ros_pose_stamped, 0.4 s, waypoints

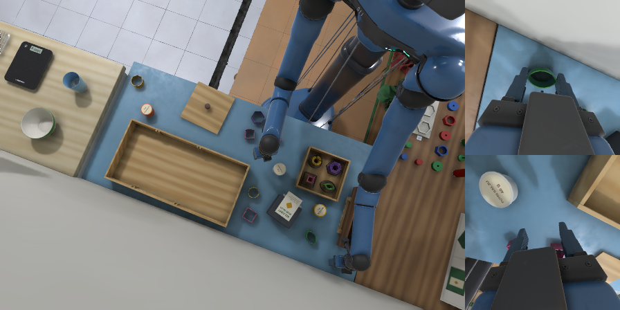R 485 6 87, 3 2 -100, 86 -51 2, 63. L 586 604 28, 20 16 -97, 62 -78 0, 56. Base. Camera 724 44 1371, -11 -10 -99, -72 70 0
right_pose: {position: {x: 0.4853, y: 0.0064, z: 0.0868}, orientation: {x: -0.870, y: -0.492, z: -0.017, w: 0.001}}
right_gripper: {position: 0.0626}
left_pose: {position: {x: 0.5864, y: 0.6044, z: 0.0276}, orientation: {x: -0.936, y: -0.326, z: -0.124, w: 0.042}}
left_gripper: {position: 0.0556}
base: {forward: 0.0000, left: 0.0000, turn_left: 0.000}

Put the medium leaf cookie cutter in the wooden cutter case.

right_pose: {position: {x: 0.4852, y: 0.0064, z: 0.0925}, orientation: {x: -0.870, y: -0.492, z: -0.027, w: -0.001}}
left_pose: {position: {x: 0.5866, y: 0.6049, z: 0.0377}, orientation: {x: -0.936, y: -0.326, z: -0.124, w: 0.042}}
left_gripper: {position: 0.0461}
base: {forward: -0.0001, left: -0.0001, turn_left: -0.001}
